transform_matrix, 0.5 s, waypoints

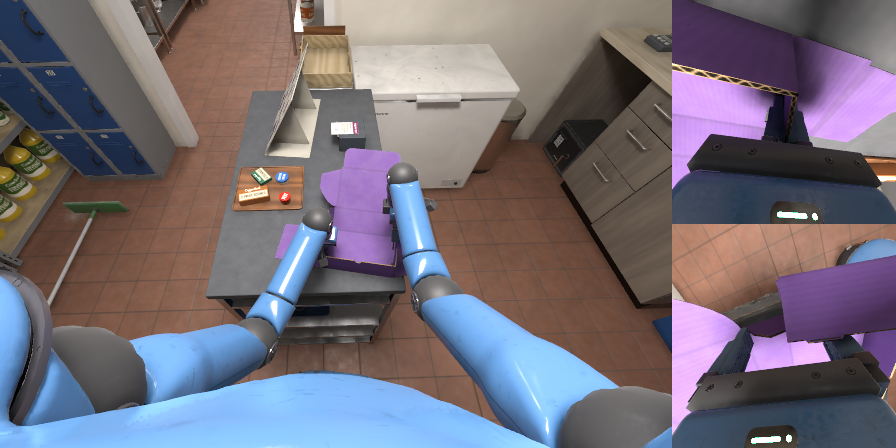R 610 -137 82, 0 -12 -99, -100 5 -1, 94. L 554 96 18, 25 1 -97, -1 100 0, 6. Base. Camera 100 7 837, 55 6 -83, 10 -99 0
right matrix: -0.048 -0.999 0.003 0.610 -0.992 0.048 -0.117 -0.137 0.117 -0.008 -0.993 0.082; gripper: 0.094
left matrix: -0.968 -0.015 0.251 0.554 -0.014 1.000 0.005 0.096 -0.251 0.002 -0.968 0.018; gripper: 0.006
base: 0.000 0.000 0.000

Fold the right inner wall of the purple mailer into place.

right matrix: -0.053 -0.997 0.049 0.584 -0.992 0.047 -0.121 -0.136 0.118 -0.055 -0.992 0.089
left matrix: -0.967 -0.013 0.255 0.554 -0.013 1.000 0.001 0.096 -0.255 -0.002 -0.967 0.016; gripper: 0.000
